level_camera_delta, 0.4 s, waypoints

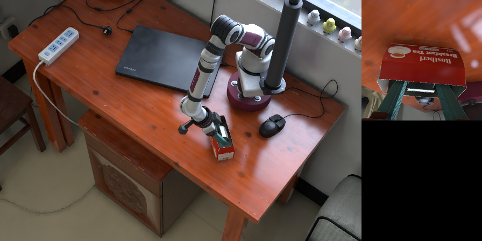R 180 1690 1052, 49 87 10, -21 0 98, 49. Camera 1744, 2 84 55, 100 -2 0

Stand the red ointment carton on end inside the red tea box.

R500500500500500500511
